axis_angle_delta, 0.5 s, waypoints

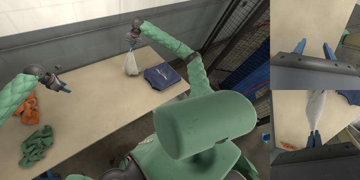R 782 -280 1192, -1 20 -98, -74 -66 -12, 3. L 707 258 1147, 4 -40 -92, -99 -11 1, 59. Base. Camera 113 201 1828, 43 -38 -82, -56 -83 9

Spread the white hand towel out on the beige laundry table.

right position: -6.2 9.1 5.6; rotation: 0.56 0.19 -0.81 11.6; gripper: 0.1
left position: -0.9 0.4 1.2; rotation: -0.72 -0.09 -0.69 6.0
base: 0.0 0.0 0.0
